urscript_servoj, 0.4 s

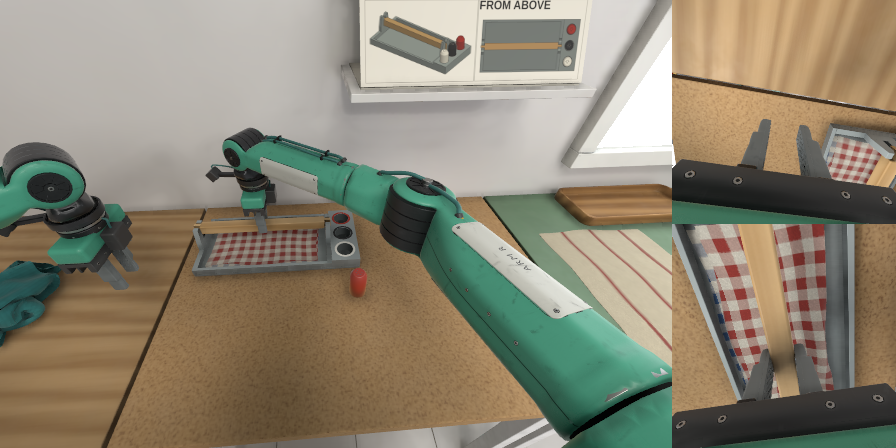R joints 84 -11 -82 45 79 -91 146, 688 139 78, 0 0 -100, 100 -1 0, 23. L joints 92 70 -86 119 93 -95 -41, 485 352 152, 0 0 -100, 100 -1 0, 30. Torso joints 543. Base. Head -5 42. Camera 139 -4 561, 74 -6 -67, -8 -100 0
servoj([1.4584, -0.1842, -1.4393, 0.7939, 1.3837, -1.5955, 2.5439]) # right
rq_move(201) # right
servoj([1.6049, 1.2157, -1.4987, 2.0797, 1.6308, -1.6548, -0.7124]) # left
rq_move(186) # left
set_torso([0.543])
set_base([0.000, 0.000, 0.0000])
set_head([-0.0786, 0.7288])

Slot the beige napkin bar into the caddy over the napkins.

servoj([1.4298, -0.1869, -1.4467, 0.7864, 1.3649, -1.5722, 2.5398]) # right
rq_move(223) # right
set_head([-0.0815, 0.7294])
